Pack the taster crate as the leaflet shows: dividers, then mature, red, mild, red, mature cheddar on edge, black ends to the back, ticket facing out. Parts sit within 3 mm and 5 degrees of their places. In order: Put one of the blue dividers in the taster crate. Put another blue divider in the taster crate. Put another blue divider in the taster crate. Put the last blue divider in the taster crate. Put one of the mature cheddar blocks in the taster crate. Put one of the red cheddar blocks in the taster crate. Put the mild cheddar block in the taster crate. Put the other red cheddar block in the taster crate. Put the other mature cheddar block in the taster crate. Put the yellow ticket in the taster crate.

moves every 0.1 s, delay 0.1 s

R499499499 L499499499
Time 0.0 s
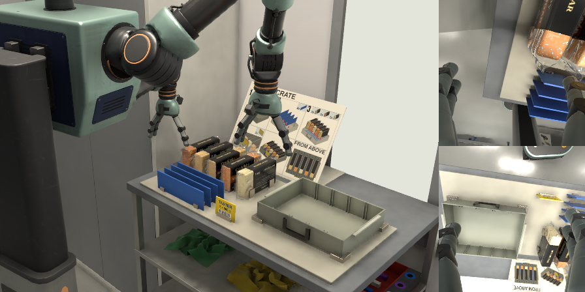C524 R532639568500600500416500554126t500425646i512574647m488574647e529516522 L458678672500600500584500446126t500575645i512426647m488426647e409628609

R499496499 L498496499
R498490499e499491503 L498490500e500490502
R498484499e500484504 L498485500e500483502
R498484499e500484505 L499485500e500482502
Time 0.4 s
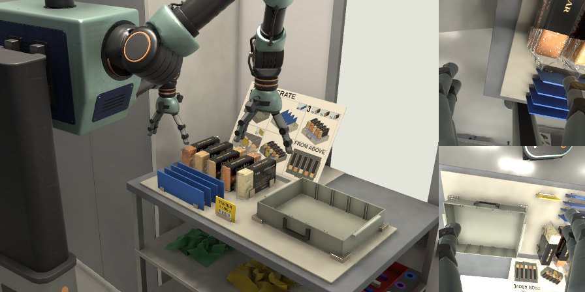C524 R532636569500600500416500554126t500425646i512574647m488574647e529514521 L458675672500600500584500446126t500575645i512426647m488426647e409627609

R498491499e500492504 L498491499e500490501
hold
hold
hold
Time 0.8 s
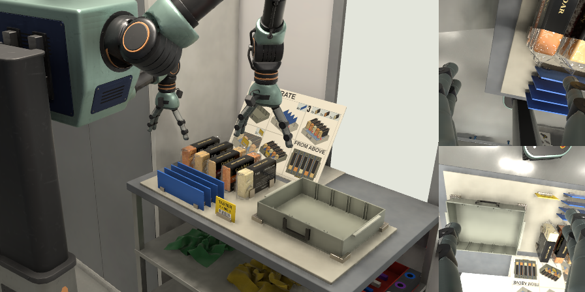C524 R532633569500600500416500554126t500425646i512574647m488574647e529510522 L458672672500600500584500446126t500575645i512426647m488426647e409623609

hold
hold
B495501500
B483503500
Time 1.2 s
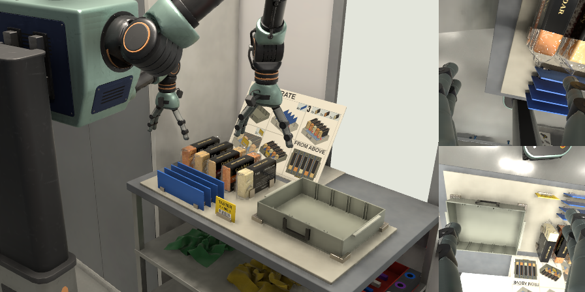C524 R532633569500600500416500554126t500425646i512574647m488574647e529510522 L458672672500600500584500446126t500575645i512426647m488426647e409623609

B468506500
B455509500
B447511500
B444511500
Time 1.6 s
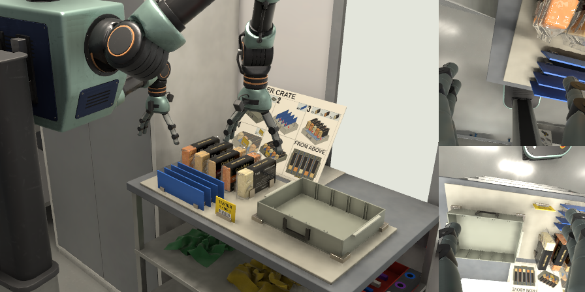C524 R522634558499600500416500554126t500425646i512574647m488574647e521510512 L448673661499600500584500446126t500575645i512426647m488426647e400623600

B447510500
B455509500
B467507499
B482503499
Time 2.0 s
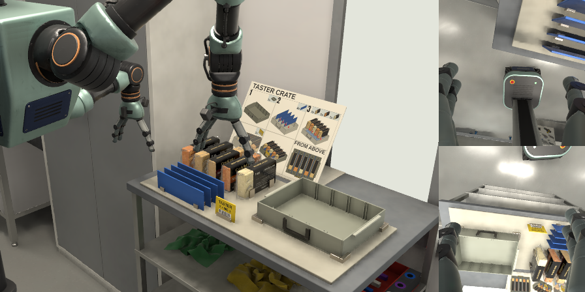C524 R506633541500600501416500554126t500425646i512574647m488574647e504510496 L432672645500600500584500446126t500575645i512426647m488426647e385623584

hold
hold
hold
hold
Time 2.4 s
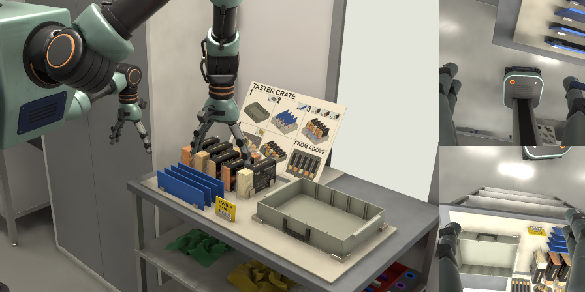C524 R505634540500600500416500554126t500425646i512574647m488574647e501510493 L431673643500600500584500446126t500575645i512426647m488426647e382622581

hold
hold
hold
hold
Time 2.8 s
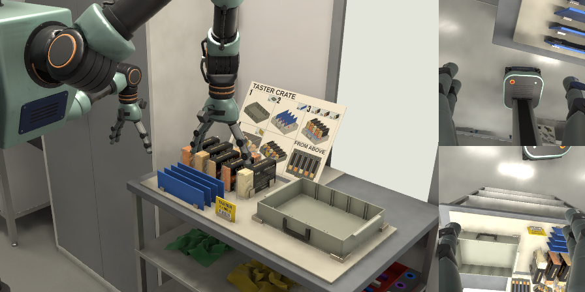C524 R504633539500600500416500554126t500425646i512574647m488574647e502510492 L430672642500600500584500446126t500575645i512426647m488426647e382623580

hold
Rt500504500i500496500m500496500 L493500502
Rt500512500i500488500m500488500 L484500503501499501500
R497498498 L470501503501498502500
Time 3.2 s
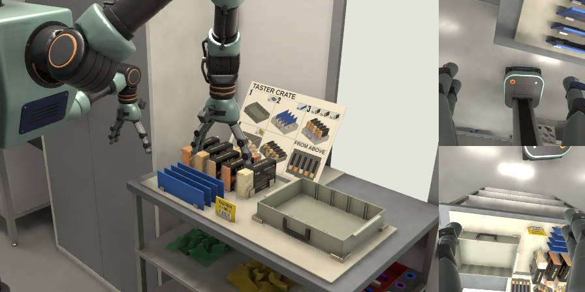C524 R505634540500600500416500554126t500428646i512571647m488571647e501510493 L429673643499600500584501446126t500575645i512426647m488426647e381623580

Rt500510499i500490499m500490499 L459500503501498502500
Rt500507499i500490499m500490499 L454500496
Rt500506500i500489500m500489500 L459500489499501500500
Rt500506500i500495500m500495500 L473500486499502499500
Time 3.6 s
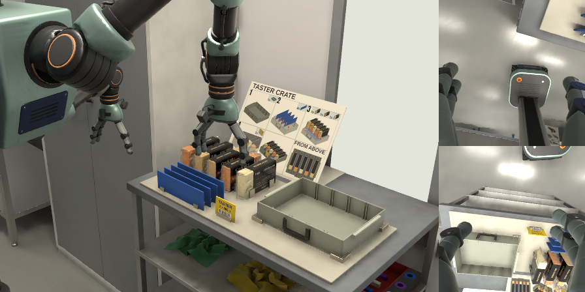C524 R504633539500600500416500554098t500441645i512556646m488556646e501510492 L412673643497600501585503448126t500575645i512426647m488426647e372629578

Rt500506500i500496500m500496500 L488499487499502498500
Rt500498500i500497500m500497500 L496499492
Rt500508501i500488500m500488500 L499499497499500500500
Rt500503500i500499500m500499500
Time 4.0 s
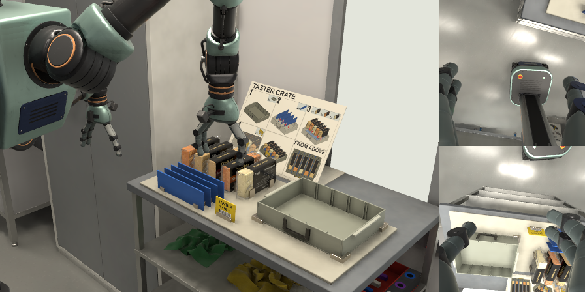C524 R505633539500600500416500554089t500444646i512550646m488550646e501510492 L407673639499600500584501446126t500575645i512426647m488426647e365634574

Rt500508500i500496500m500496500
Rt500500499i500505500m500505500
hold
R498498498t500498500 L498499499
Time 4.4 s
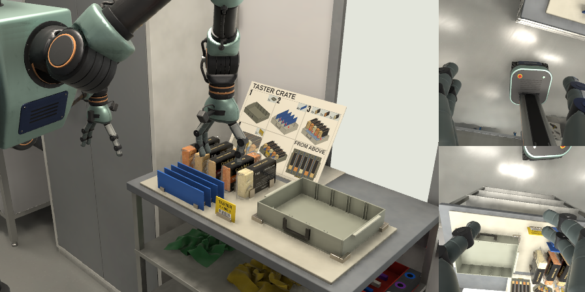C524 R505633539500600500416500554079t500451646i512547647m488547647e501510492 L407673639499600500584500446126t500575645i512426647m488426647e365634574

R497498497 L498499499
L498499499
hold
hold
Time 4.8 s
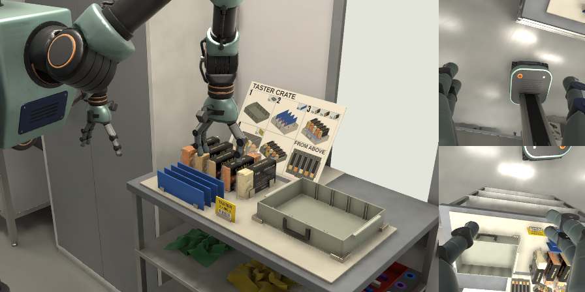C524 R504633539500600500416500554084t500449646i512550647m488550647e501510492 L407673638499600500584500446126t500575645i512426647m488426647e365634574

B501500501
B508502507
B521506517
B535509528
B544512536
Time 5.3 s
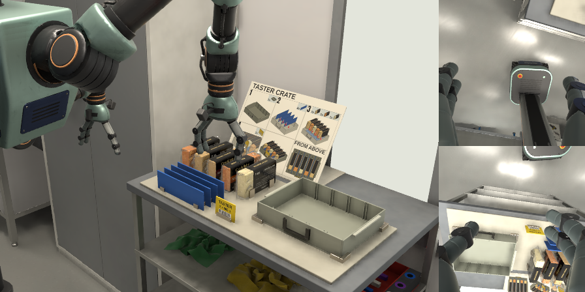C524 R504633541500600501415499553084t500449646i512550647m488550647e503510499 L406672640499600500585501447126t500575645i512426647m488426647e365634578

R500501509 B549514540
B550515541
B547513539
B538510532
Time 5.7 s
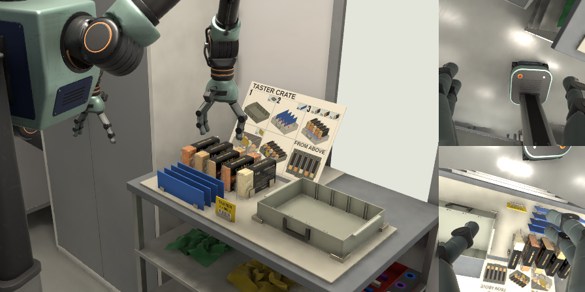C524 R504633581500600500409500542084t500449646i512550647m488550647e507510534 L394673666499600499591500458126t500575645i512426647m488426647e361634596

B526507523
B513504512
hold
hold
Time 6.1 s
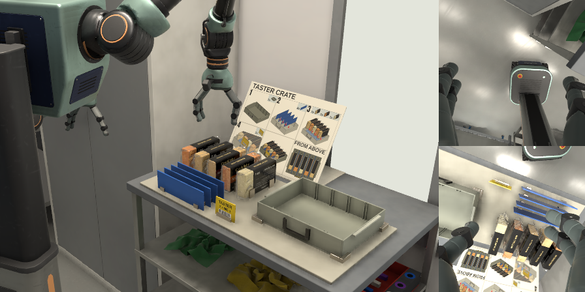C524 R501633602500600499406500535084t500449646i512550647m488550647e509510553 L385673679500600499594500465126t500575645i512426647m488426647e358634605

hold
hold
hold
hold
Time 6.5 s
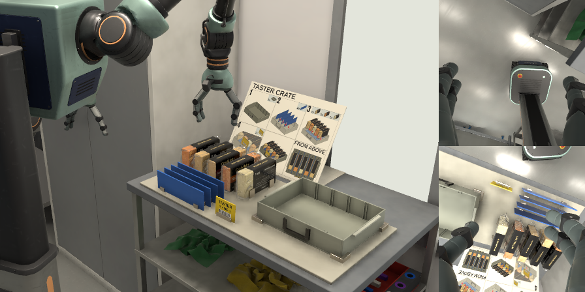C524 R501633599500600500406500535084t500449646i512550647m488550647e509510554 L386672676499600500594500465126t500575645i512426647m488426647e358634606

hold
hold
hold
R497499499502499502500t500503500i500498500m500498500
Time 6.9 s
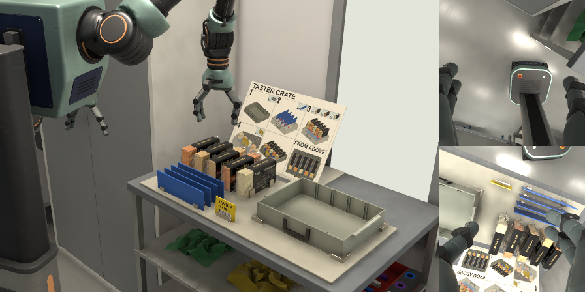C524 R501633601500600500406500535084t500449646i512550647m488550647e509510554 L386673678499600499594500465126t500575645i512426647m488426647e358634606

R493500504504497504500t500512500i500490500m500490500
R488501509507495508500t500513500i500488500m500488500
R483501512510493512500t500509500i500488500m500488500
R480498517516491514500t500504500i500488500m500488500
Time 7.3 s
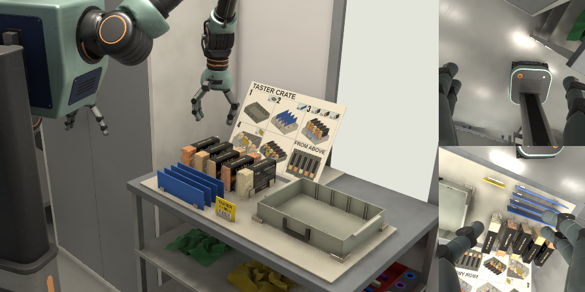C524 R498633603493600506405492531067t500458646i512543647m488543647e511512552 L386673678499600499594500465126t500575645i512426647m488426647e358634606

R478495521521490514500t500509500i500488500m500488500
R482493521521492512500t500511500i500488500m500488500
R488492518518494509500t500512500i500489500m500489500
R493493513513496505500t500506500i500495500m500495500
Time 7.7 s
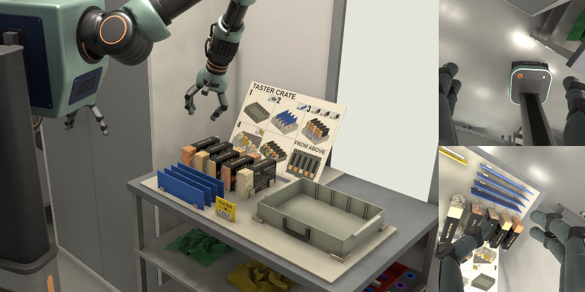C524 R490632612472592529406467513044t500468646i512529647m488529647e519519543 L386673677499600499594500465126t500575645i512426647m488426647e358634606

R496495508509498503500t500506500i500496500m500496500
R497497503t500504499i500497499m500497499
Rt500511497i500492498m500492498
Rt500504499i500498499m500498499
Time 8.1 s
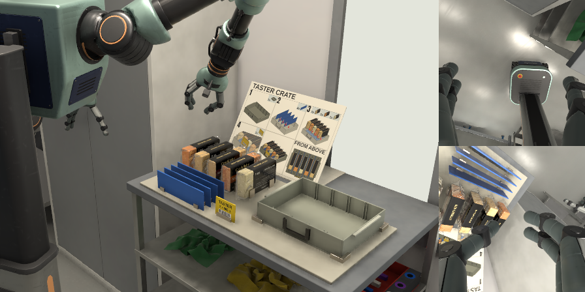C524 R488630617465585540408461504029t500476646i512522647m488522647e522524539 L386673678499600499594500465126t500575645i512426647m488426647e358634606

Rt500508498i500494499m500494499
Rt500496501i500503501m500503501
R499499498501500500500
R498498499t500495502
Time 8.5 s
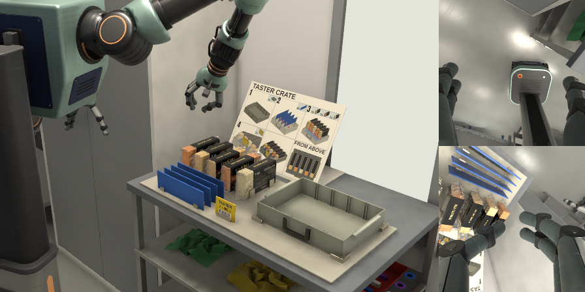C524 R488630617465585540408461504017t500483644i512517645m488517645e522524539 L386673678499600499594500465126t500575645i512426647m488426647e358634606

R497497500502500501500t500498501
R497497501503501502500
R496497501504501502500
R496497502505501502500
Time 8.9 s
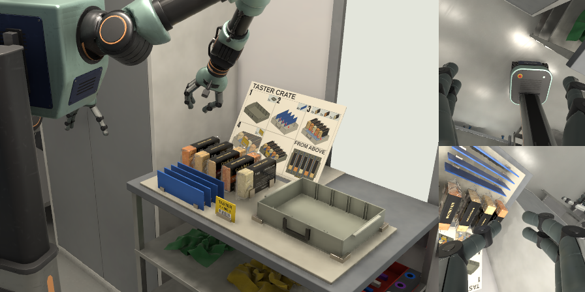C524 R487629618464583542409459504026t500478645i512521646m488521646e523525538 L386673678499600499594500465126t500575645i512426647m488426647e358634606

R495496503507501503500
R495495504507502504500
R495494505508502504500
R495494505509503504500
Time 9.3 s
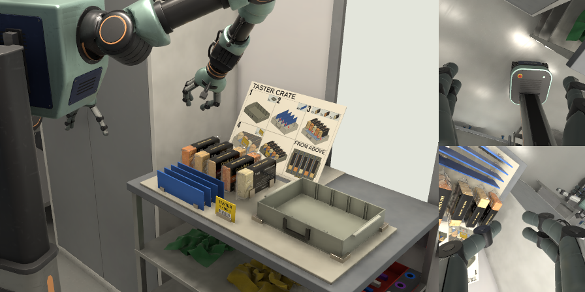C524 R486628620462577550411455501026t500478645i512521646m488521646e525529534 L386673678499600499594500465126t500575645i512426647m488426647e358634606

R495493506510503505500
R496492506511504505500
R498491506511505504500
R498490507512506504500
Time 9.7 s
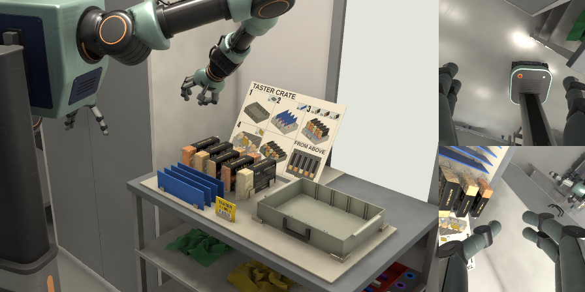C524 R484626624459567562414449499026t500478645i512521646m488521646e528537528 L386673678499600499594500465126t500575645i512426647m488426647e358634606

R499490507513507504500
R501490506512507503500
R503489506512509503500e502531479
R505489506512510503500e500534478
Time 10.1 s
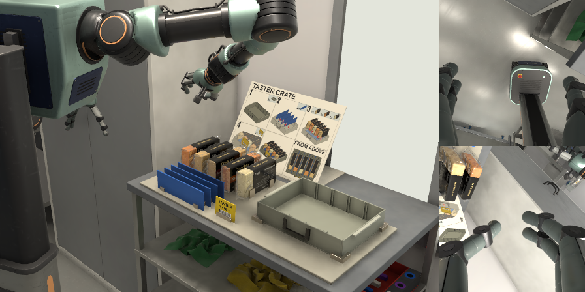C524 R485621628463552577417444497026t500478645i512521646m488521646e530548520 L386673678499600499594500465126t500575645i512426647m488426647e358634606

R507490504512511503500
R509490503511512503500e496537478
R510492501510513502500e493538479
R511494500509514501500e491539479
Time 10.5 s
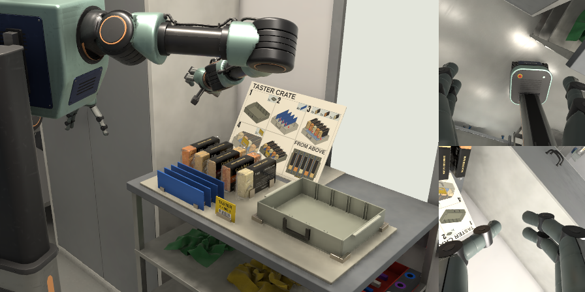C524 R489617631475536590420440501026t500478645i512521646m488521646e529563511 L386673678499600499594500465126t500575645i512426647m488426647e358634606

R512495498508514502500e489540481
R514497497506515501500e485541481
R515500495504516500500
R517505493502516499500
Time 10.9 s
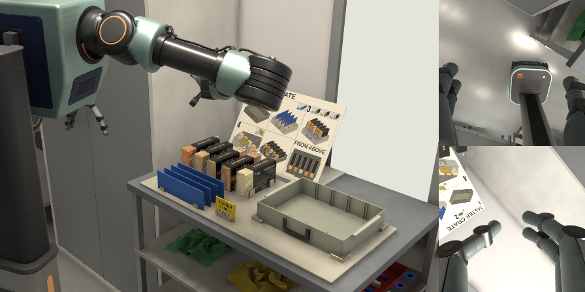C524 R495616631494525597422438511026t500478645i512521646m488521646e524580502 L386673678499600499594500465126t500575645i512426647m488426647e358634606

R519511490499516496500
R519516489494515493500
R517520489491512492500
R514523489489508491500
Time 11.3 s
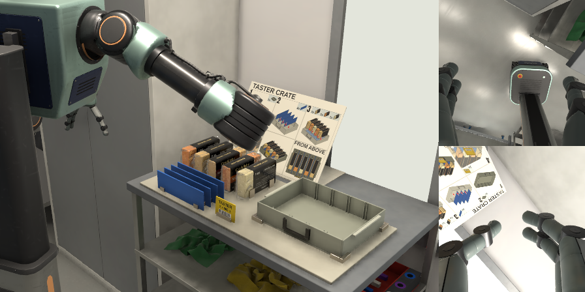C524 R504620628518526595424443530026t500478645i512521646m488521646e514598496 L386673678499600499594500465126t500575645i512426647m488426647e358634606

R512524489486505490500
R509525489484502490500
R506526489484500490500
R503528488483498490500
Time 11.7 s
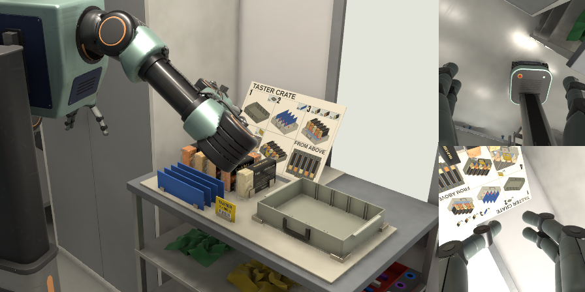C524 R510632624530540586420461546026t500478645i512521646m488521646e507608495 L386673678499600499594500465126t500575645i512426647m488426647e358634606

R499526489483495491500
R496526489483493492500
R494526489483491493500
R491525490483490494500
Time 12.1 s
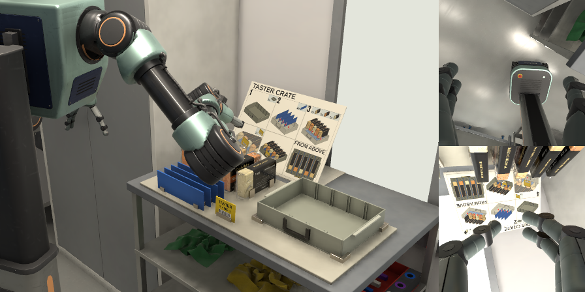C524 R511643620532554577414482548026t500478645i512521646m488521646e500615495 L386673678499600499594500465126t500575645i512426647m488426647e358634606

R489523491484488496500
R486522491486487497500
R485520491487485497500
R482519491487484498500
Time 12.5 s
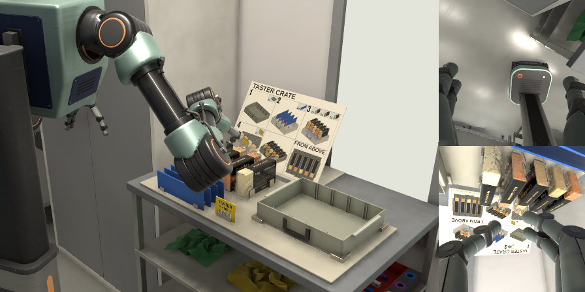C524 R506656615524571566406501534026t500478645i512521646m488521646e495621497 L386673678499600499594500465126t500575645i512426647m488426647e358634606

R481517492488483498500
R480516492490483499500
R480513493492483500500
R479511494493483500500
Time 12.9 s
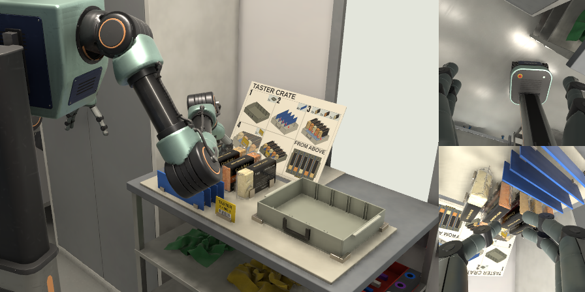C524 R499663612513580558401507512026t500478645i512521646m488521646e490625499 L386673678499600499594500465126t500575645i512426647m488426647e358634606

R479510495494483501500
R479509495495484501500
R479507495496484501500
R480505495497484502500
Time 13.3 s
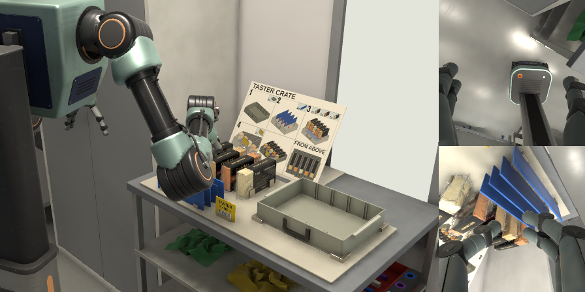C524 R489669609497586550402506483026t500478645i512521646m488521646e485629501 L386673678499600499594500465126t500575645i512426647m488426647e358634606

R482503496498486502500
R483503497499487502500
R484502497499487502500
R485501497499488502500
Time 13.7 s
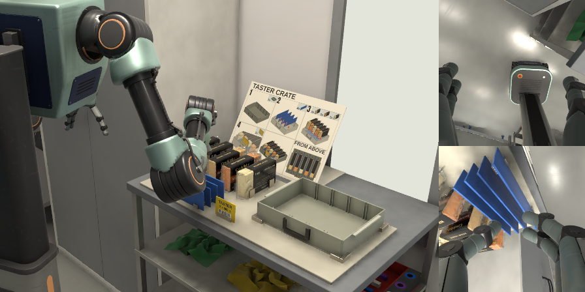C524 R482671608486588546407504464026t500478645i512521646m488521646e481631502 L386673678499600499594500465126t500575645i512426647m488426647e358634606

R487501497500490501500
R488500498501491501500
R490500498500493502500
R492499498500494501500
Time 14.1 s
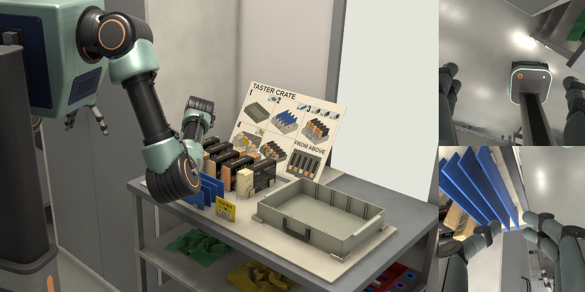C524 R475672607475587542415501447026t500478645i512521646m488521646e479633504 L386673678499600499594500465126t500575645i512426647m488426647e358634606

R494499498501495501500
R495499499
R497500499500499500500
hold
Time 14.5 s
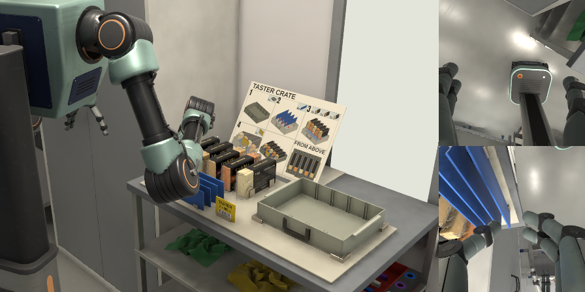C524 R472672606471587541419500442026t500478645i512521646m488521646e478633504 L386673678499600499594500465126t500575645i512426647m488426647e358634606

hold
R500499499
hold
R500500500t500505500i500496500m500496500
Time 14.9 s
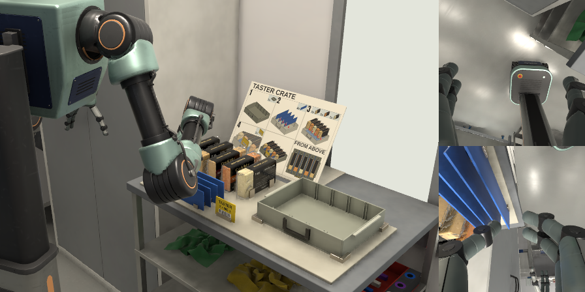C524 R472672606471587540419500441026t500478645i512521646m488521646e477633505 L386673678499600499594500465126t500575645i512426647m488426647e358634606

R499501504498498499500
R499504509496496497500t500505500i500496500m500496500
R499508518493493494500t500504500i500496500m500496500
R499512526490491491500t500503499i500498500m500498500
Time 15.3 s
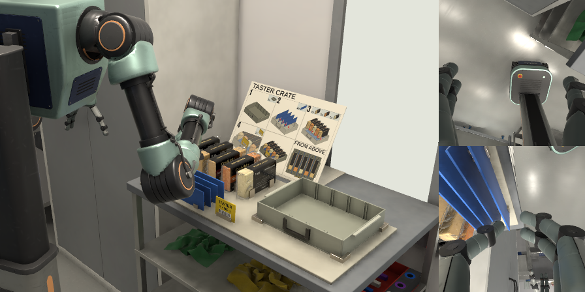C524 R472674608471588537421500439018t500483645i512518646m488518646e474636510 L386673677499600500594500465126t500575645i512426647m488426647e358634606

R498516528489491490500t500511495i500492497m500492497
R498519524490492491500t500504498i500498499m500498499
R498517514494494494500t500508497i500493498m500493498
R499512504t500498502i500501501m500501501
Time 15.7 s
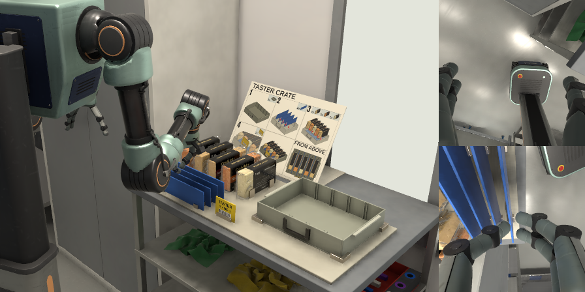C524 R472681619479596520429500429004t500490642i512512645m488512645e458642533 L386673678499600499594500465126t500575645i512426647m488426647e358634606

R500506498t500504499i500496499m500496499
Rt500493503i500503502m500503502
hold
hold
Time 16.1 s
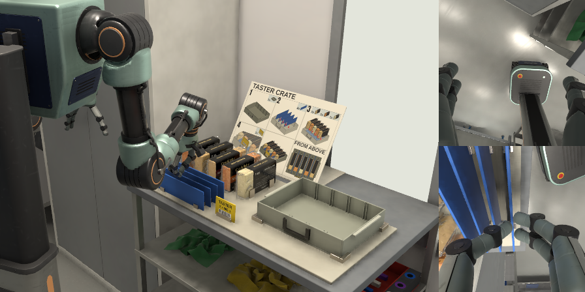C524 R472685620481596518431500427001t500492643i512510645m488510645e456642536 L386673677499600499594500465126t500575645i512426647m488426647e358634606

hold
hold
R500499500
R501499500
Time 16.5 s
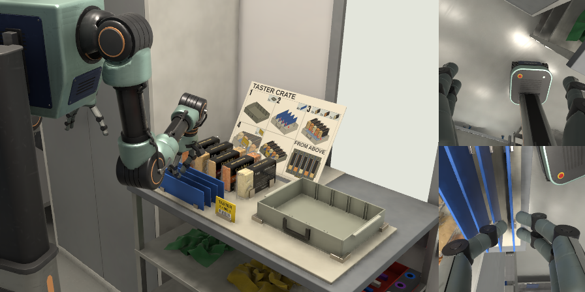C524 R472685620481596518431500427011t500485645i512513646m488513646e456642536 L386673678499600499594500465126t500575645i512426647m488426647e358634606

hold
hold
hold
R498504499500500499500
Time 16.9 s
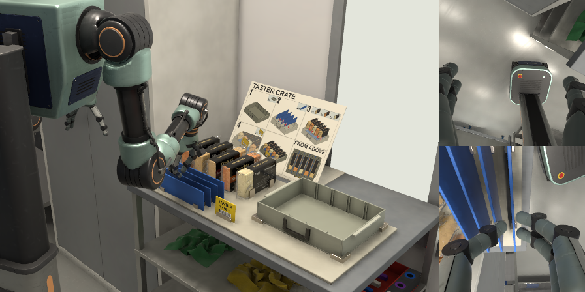C524 R472685621481596518431500427011t500485645i512513646m488513646e456642536 L386673678499600499594500465126t500575645i512426647m488426647e358634606

R497509498501501498500
R497515498502501497500
R497519498
R498516498501500499500
